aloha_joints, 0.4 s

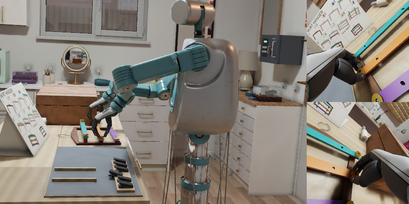R joints 35 29 -35 85 21 -66 33, 565 -253 49, -1 0 -100, 100 -6 -1, 17, tips 15 30 124, 23 61 125, 7 63 125. L joints 76 14 -110 96 33 -82 114, 463 48 50, 1 0 -100, -96 -28 -1, 17, tips 16 -32 123, 23 -63 125, 6 -64 124. Torso joints 410. Base. Camera 45 2000 530, 9 -98 -15, -99 -10 5
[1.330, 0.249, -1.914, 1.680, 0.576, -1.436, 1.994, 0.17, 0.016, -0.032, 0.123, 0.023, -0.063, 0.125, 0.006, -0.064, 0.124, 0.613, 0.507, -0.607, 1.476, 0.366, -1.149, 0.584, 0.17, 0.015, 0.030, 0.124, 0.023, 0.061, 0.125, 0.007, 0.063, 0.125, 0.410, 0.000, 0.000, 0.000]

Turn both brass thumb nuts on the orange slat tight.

[1.493, 0.423, -2.112, 1.739, 0.547, -0.713, 1.366, 0.02, 0.017, -0.048, 0.118, 0.023, -0.056, 0.123, 0.006, -0.058, 0.122, 0.680, 0.215, -0.555, 1.287, -0.151, -1.587, 1.317, 0.01, 0.017, 0.046, 0.119, 0.022, 0.054, 0.123, 0.006, 0.054, 0.121, 0.411, 0.000, 0.000, 0.000]
